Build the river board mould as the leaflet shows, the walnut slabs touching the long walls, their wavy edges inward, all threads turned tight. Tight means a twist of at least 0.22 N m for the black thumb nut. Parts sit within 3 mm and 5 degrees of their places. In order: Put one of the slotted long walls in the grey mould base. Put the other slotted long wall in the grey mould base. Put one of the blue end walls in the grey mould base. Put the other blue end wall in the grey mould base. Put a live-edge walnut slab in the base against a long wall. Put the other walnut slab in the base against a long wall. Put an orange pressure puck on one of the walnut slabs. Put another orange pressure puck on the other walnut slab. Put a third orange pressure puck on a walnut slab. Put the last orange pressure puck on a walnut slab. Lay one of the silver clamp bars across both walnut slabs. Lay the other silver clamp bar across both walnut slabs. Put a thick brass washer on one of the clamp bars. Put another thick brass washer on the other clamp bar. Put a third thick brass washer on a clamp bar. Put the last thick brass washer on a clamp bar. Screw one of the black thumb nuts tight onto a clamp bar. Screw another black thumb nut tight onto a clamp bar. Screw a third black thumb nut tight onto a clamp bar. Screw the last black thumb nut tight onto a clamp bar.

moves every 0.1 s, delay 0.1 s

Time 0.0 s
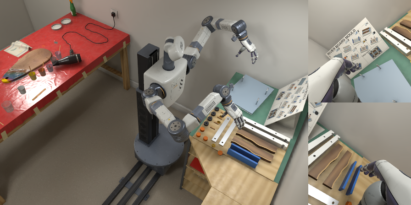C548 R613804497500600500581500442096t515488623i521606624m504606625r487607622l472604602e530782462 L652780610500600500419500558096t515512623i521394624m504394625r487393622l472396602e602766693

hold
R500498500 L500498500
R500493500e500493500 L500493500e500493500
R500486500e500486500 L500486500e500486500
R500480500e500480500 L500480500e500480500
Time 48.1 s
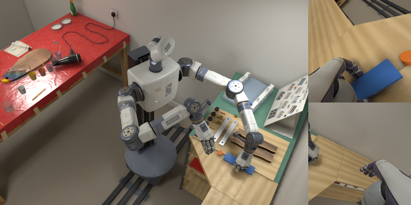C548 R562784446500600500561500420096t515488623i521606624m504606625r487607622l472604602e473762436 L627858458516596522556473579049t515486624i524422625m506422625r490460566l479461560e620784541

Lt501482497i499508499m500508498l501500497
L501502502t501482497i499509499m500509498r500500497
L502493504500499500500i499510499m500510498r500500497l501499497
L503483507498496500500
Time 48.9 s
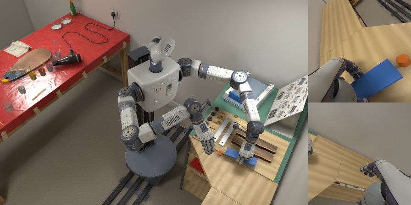C548 R562784446500600500561500421096t515488623i521606624m504606625r487607622l472604602e473762436 L630848467509599514540484590047t515484624i524423625m506423625r490460559l479460553e628778555

L513489545487472511500e513495572
L512491544488472512500i499508499r499499498l500499499e506498569
L511492544490472513500e500499565
L512492544491472514500
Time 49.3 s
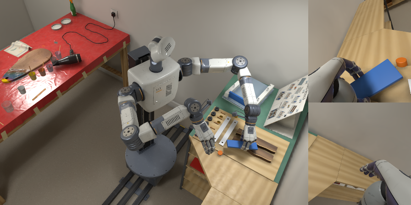C548 R562784446500600500561500420096t515488623i521606624m504606625r487607622l472604602e473761436 L635843485492600495502505600047t515484624i524423625m507423625r490458557l479460552e634774586

L513492544492472515500t502482497r500499499l500499499
L512493544493473516500
L512493544494474518500
L512493543496474519500
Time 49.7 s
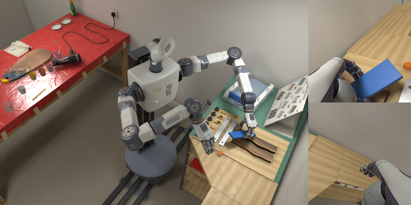C548 R562784446500600500561500420096t515488623i521606624m504606625r487607622l472604602e473762436 L639840502476594477461512591047t515484624i524423625m507423625r490457556l478459551e630776612

L513493544497474520500
L512493544497475521500
L512494543498477522500
L512494544500478524500
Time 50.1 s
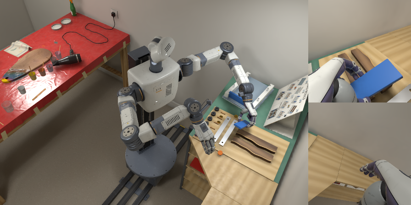C548 R562784446500600500561500420096t515488623i521606624m504606625r487607622l472604602e473762436 L643836520461583460429500570047t515484624i524423625m507423625r490457556l478458551e621780631

L512494543501479525500
L512493543501480525500e476511527
L512494543502481526500
L512494543503482527500
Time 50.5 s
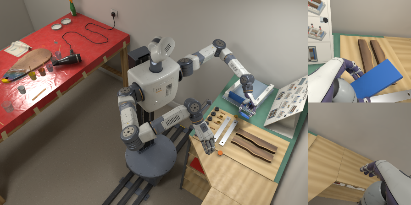C548 R562784446500600500561500420096t515488623i521606624m504606625r487607622l472604602e473762436 L648833538448567447416471546047t515484624i524423625m507423625r490457556l478458551e611784644

L512494543504484528500
L512494543504485528500
L512494543505487529500
L512495543505489530500
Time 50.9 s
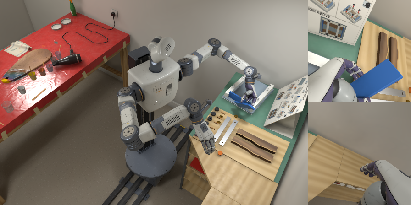C548 R562784446500600500561500420096t515488623i521606624m504606625r487607622l472604602e473762436 L652830555439547436426437524047t515484624i524423625m507423625r490457556l478458551e604786651

L512495543506490531500
L512495542506492531500
L512497542506494531500e512496489
L511501541507495531500e517497484
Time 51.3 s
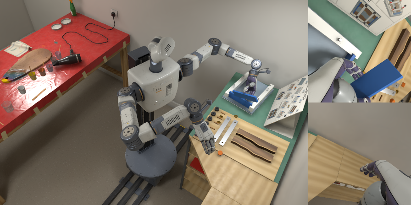C548 R562784446500600500561500420096t515488623i521606624m504606625r487607622l472604602e473762436 L657827573433523429458410510047t515484624i524423625m507423625r490457556l478458551e605785650

L510513539507497530500
L509524534506499527500
L507528522504500517500
L504525510502500508500
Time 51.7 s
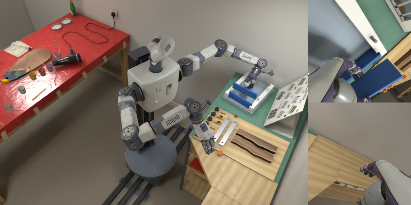C548 R562784446500600500561500420096t515488623i521606624m504606625r487607622l472604602e473762436 L660832588432502427497400501047t515484624i524423625m507423625r490457556l478458551e613783642

L500515503
hold
hold
hold
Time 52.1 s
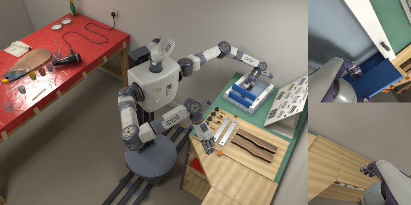C548 R562784446500600500561500420096t515488623i521606624m504606625r487607622l472604602e473762436 L661837590432500427500400500047t515484624i524423625m507423625r490457556l478458551e617782637

L502507499
L503512498
L502512499
L501509500499500500500
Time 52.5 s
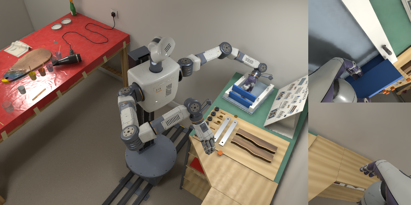C548 R562784446500600500561500420096t515488623i521606624m504606625r487607622l472604602e473762436 L661841589432500427500400500047t515484624i524423625m507423625r490457556l478458551e619782635

L499505500
L499502500500500500500
hold
hold
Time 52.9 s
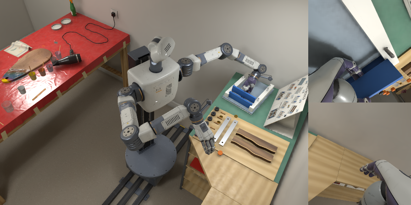C548 R562784446500600500561500420096t515488623i521606624m504606625r487607622l472604602e473762436 L661842589432499427500400501047t516485624i524423625m507423625r490457556l478458551e620782633

L500500500
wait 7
Lt501482498m499507499
Lt501492499i500504499m500503499
Lt500501500i500499500m501500500
Lt500502500i500498500m500498500
Lt500504500i500496500m500496500
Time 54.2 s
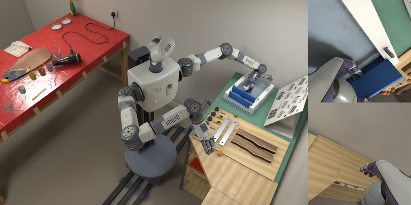C548 R562784446500600500561500420096t515488623i521606624m504606625r487607622l472604602e473762436 L661842589432499427500400501048t516486624i524423625m507423625r490457556l478458551e620782634

Lt500507500i500492500m500492500r500501502l500501502
Lm500493500r500501504l500501503
Lt500503500r500503505l501502506
Lr500501506l500501504
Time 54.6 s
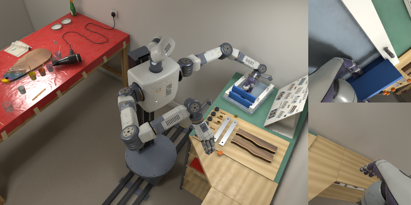C548 R562784446500600500561500420096t515488623i521606624m504606625r487607622l472604602e473762436 L661842589432499427500400501062t516493624i524415625m507416625r490458558l478459552e620782634

L504501504t500499500m500497500
L509501509r500499503l500500502
L512501512m499497500r500500502
L513502513r500500502l501500502
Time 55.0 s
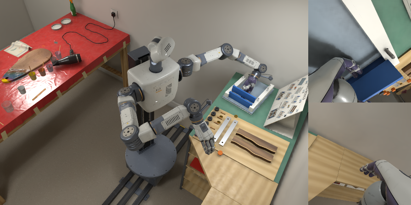C548 R562784446500600500561500420096t515488623i521606624m504606625r487607622l472604602e473762436 L663842591432499427500400501063t515493624i524414625m507415625r490459564l478460557e621783632

L510502510e506509485
Lm500497500l501500501
Ll500500501
Lm500496499
